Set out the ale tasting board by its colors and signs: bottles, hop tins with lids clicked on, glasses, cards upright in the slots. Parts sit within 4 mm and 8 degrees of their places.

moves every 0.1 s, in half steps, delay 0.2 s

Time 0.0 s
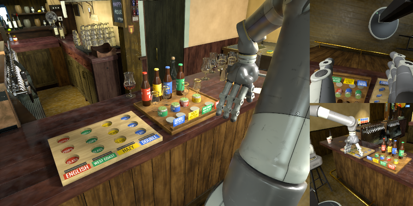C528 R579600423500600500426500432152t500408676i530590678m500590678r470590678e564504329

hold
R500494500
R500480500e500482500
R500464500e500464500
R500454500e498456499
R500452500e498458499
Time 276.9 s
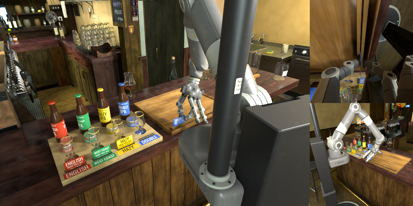C528 R533643478473592471557491418015t500480676i530622659m500519678r470625657e534505436

Rt500504500m500495500
Rt500504500m500495500
Rt500504500m500495500
Rt500504500m500495500
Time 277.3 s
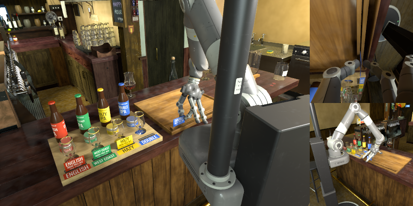C528 R533643478473592471557491418007t500483675i530621660m500514678r470625657e534505436

Rt500504500m500495500
Rt500504500
Rt500501499m500496498r500499501
Rt500505497i500500499m500489494r500494505
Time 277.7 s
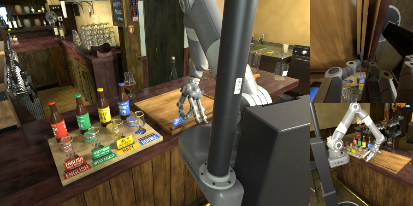C528 R533643478473592471557491418000t500487676i530621660m500510679r470625657e534505436

Rt500509495i500496503m500483491r500493506
Rt500510495i500493506r500493506
Rt500510496i500494505r500492506
Ri500495503r500492506
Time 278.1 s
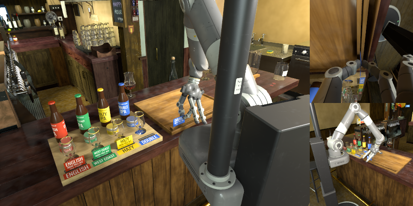C528 R533643478473592471557491418000t500488675i530616664m500508677r470620661e534505436

Ri500496503r500492506
Ri500497502r500492505
Rr500492505
R500490500r500492505
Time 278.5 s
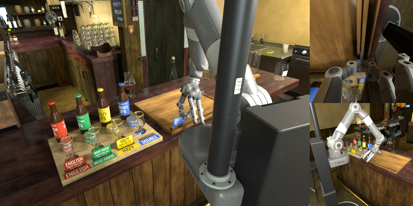C528 R533643478473592471557491418000t500488675i530607671m500508677r470611668e534505436

R500474500r500492505
R492464494i500499501
R480462486
R460470473499500502500
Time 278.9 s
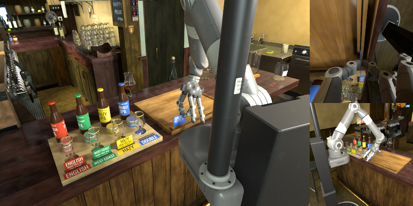C528 R532640478473592471557491418000t500488675i530608670m500508677r470601674e535504434

R438484459i500500499
R422494450496500503500
R415498446
R414498445498500504500
